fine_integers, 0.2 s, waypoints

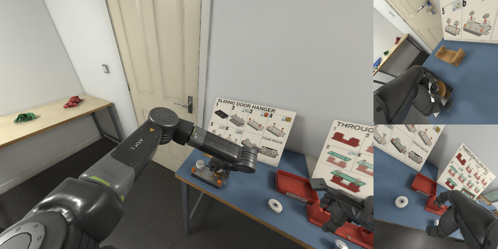R 438 -212 137, -1 0 -100, 98 -20 -1, 59, tips 15 10 124, 23 84 125, 6 84 125, -10 40 67, -22 39 60. L 497 126 42, 1 0 -100, -42 -91 -1, 16, tips 17 -25 107, 17 -68 108, 6 -45 62, -10 -43 56, -22 -42 51. Base. Camera 79 45 577, 71 44 -54, 52 -85 -1
43799,-21231,13677,-24254,-19855,20,5932,1509,962,12429,2347,8386,12538,621,8401,12507,-982,4019,6660,-2153,3912,6007,49727,12560,4237,-30647,6690,-163,1624,1669,-2534,10667,1720,-6825,10752,626,-4492,6234,-1017,-4303,5584,-2183,-4203,5097,0,0,0

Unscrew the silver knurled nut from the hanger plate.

43803,-21126,13687,-24196,-19951,25,5970,1523,934,12430,2336,8396,12523,619,8424,12495,-983,4020,6665,-2075,3939,5928,49859,12594,4187,-24552,19493,-90,1601,1647,-2592,10663,1721,-6829,10744,626,-4386,6945,-1009,-4135,6137,-2086,-3895,5608,-19,29,-4
